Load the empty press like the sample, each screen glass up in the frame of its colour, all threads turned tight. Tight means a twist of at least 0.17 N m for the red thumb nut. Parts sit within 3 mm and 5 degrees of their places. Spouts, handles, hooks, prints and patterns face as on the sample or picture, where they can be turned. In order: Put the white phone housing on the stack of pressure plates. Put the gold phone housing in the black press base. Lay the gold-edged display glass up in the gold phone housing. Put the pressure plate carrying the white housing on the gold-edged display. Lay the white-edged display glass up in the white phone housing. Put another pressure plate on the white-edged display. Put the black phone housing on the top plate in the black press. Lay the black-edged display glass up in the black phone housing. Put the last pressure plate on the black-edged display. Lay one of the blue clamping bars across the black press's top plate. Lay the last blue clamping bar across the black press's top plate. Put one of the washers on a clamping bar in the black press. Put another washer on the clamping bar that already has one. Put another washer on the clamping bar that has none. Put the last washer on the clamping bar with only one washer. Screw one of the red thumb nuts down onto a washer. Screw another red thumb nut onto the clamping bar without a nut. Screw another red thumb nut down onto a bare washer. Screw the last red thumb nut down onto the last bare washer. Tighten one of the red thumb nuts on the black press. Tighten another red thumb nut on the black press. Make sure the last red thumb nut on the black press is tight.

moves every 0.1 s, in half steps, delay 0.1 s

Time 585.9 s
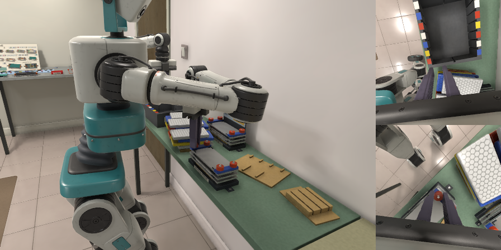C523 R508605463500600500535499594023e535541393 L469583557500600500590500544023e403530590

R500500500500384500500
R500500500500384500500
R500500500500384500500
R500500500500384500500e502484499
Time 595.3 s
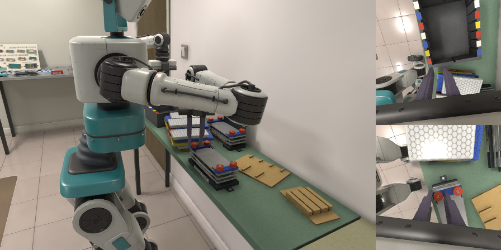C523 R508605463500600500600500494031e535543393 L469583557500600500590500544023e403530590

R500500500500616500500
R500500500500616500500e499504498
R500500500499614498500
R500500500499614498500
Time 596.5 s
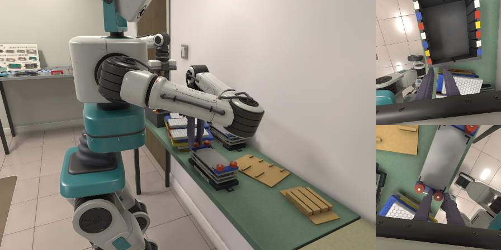C523 R508605463499600500422500437031e533550393 L469583557500600500590500544023e403530590

hold
R500500500
hold
R500500500500500500493
R500500500500500500504
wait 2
R500500500500468500500
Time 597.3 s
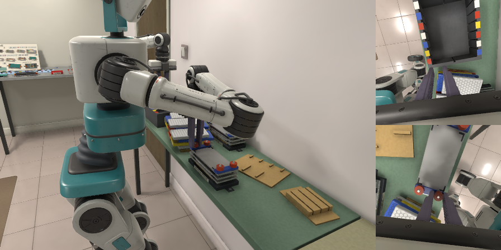C523 R508605463500600500419500442024e533551393 L469583557500600500590500544023e403530590

R500500500500434500500
R500500500500408500500
R500500500500392500500
R500500500500384500500e504480501
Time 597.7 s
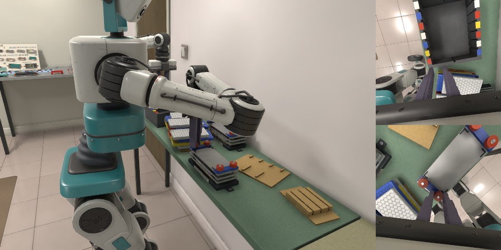C523 R508605463499600500460500408024e534549393 L469583557500600500590500544023e403530590

R500500500500382500500
R500500500500384500500
R500500500500384500500
R500500500500382500500
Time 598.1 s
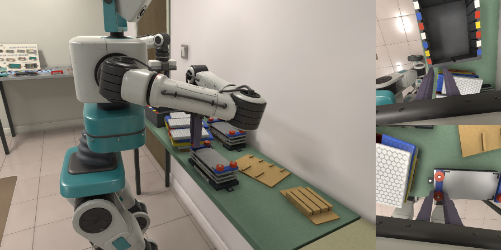C523 R508605463500600500544500410024e534546393 L469583557500600500590500544023e403530590

R500500500500382500500
R500500500500384500500
R500500500500384500500
R500500500500382500500
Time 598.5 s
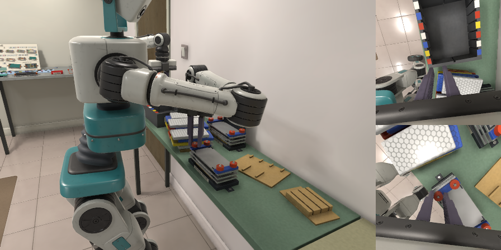C523 R508605463500600500597500477024e535544393 L469583557500600500590500544023e403530590

R500500500500382500500
R500500500500384500500
R500500500500384500500
R500500500500382500500e503484495
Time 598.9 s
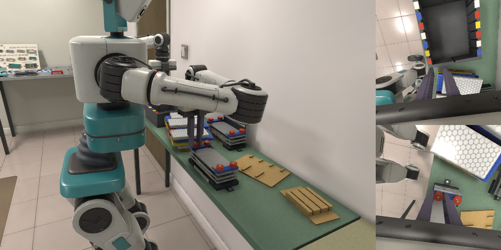C523 R508605463501600500580500560024e535542393 L469583557500600500590500544023e403530590

R500500500500382500500
R500500500500384500500
R500500500500384500500
R500500500501382502500
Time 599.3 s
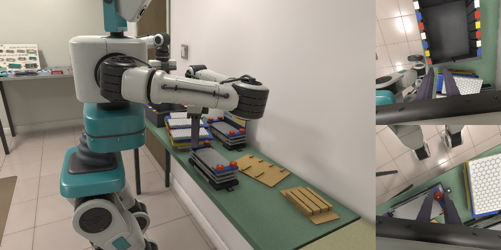C523 R508605463501600500505500600024e535539393 L469583557500600500590500544023e403530590

R500500500501382502500
R500500500500384500500
R500500500500384500500
R500500500500382500500
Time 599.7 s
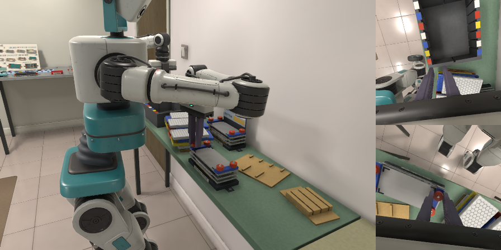C523 R508605463500600500426500568024e535538392 L469583557500600500590500544023e403530590

R500500500500386500510
R500500500500400500507
R500500500500420500500
R500500500500458500500
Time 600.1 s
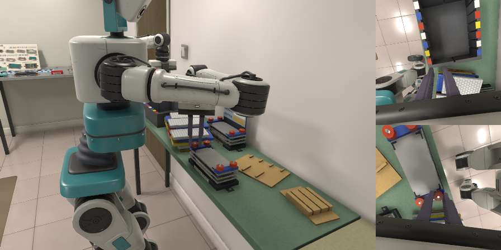C523 R508605463500600500400500495024e535537392 L469583557500600500590500544023e403530590

R500500500500498500500
R500500500500538500500
R500500500500566500500e500498500
R500500500500588500500
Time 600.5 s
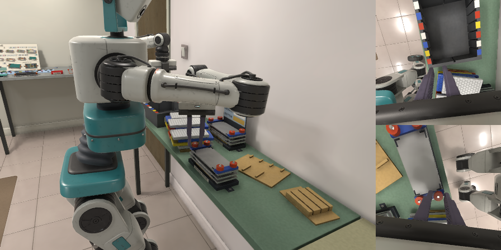C523 R508605463500600500400500503031e535537392 L469583557500600500590500544023e403530590

R500500500500604500500
R500500500500612500500
R500500500501614502500
R500500500501612502500
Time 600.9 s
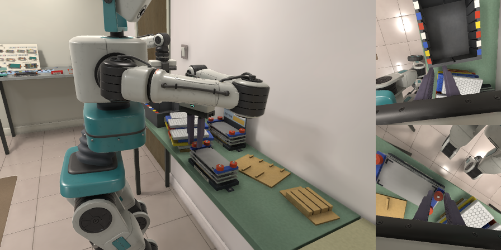C523 R508605463500600501431500572031e535538392 L469583557500600500590500544023e403530590

R500500500500612500500
R500500500500612500500e499500504
R500500500500614500500
R500500500500614500500
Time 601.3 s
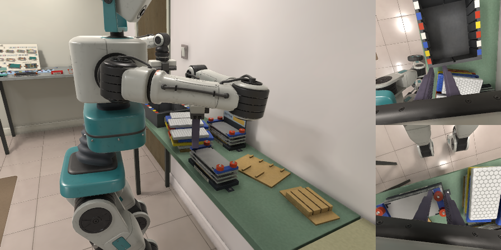C523 R508605463500600501508499600031e535539392 L469583557500600500590500544023e403530590

R500500500500612500500
R500500500500612500500
R500500500500612500500
R500500500500612500500
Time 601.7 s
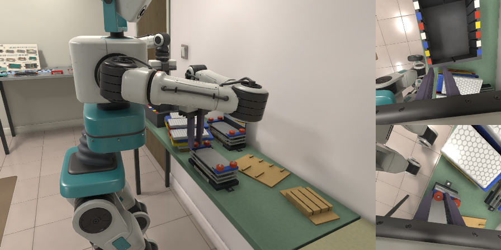C523 R508605463501600500580499560031e535541393 L469583557500600500590500544023e403530590

R500500500500614500500
R500500500500614500500
R500500500500612500500
R500500500500612500500e499506498
